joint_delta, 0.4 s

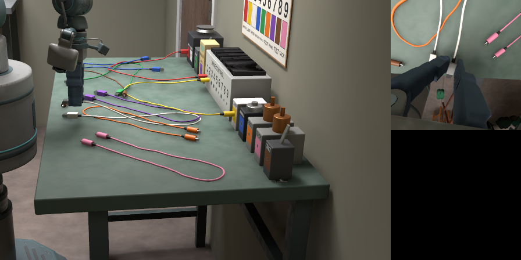R joints 58 17 134 -14 25 157, 217 -346 65, -4 -12 -99, -39 -91 13, 15. Torso joints 137. Base. Camera -103 -1679 520, 41 84 -36, 90 -43 4

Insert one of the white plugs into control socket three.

R419497482549498217485 B500500500
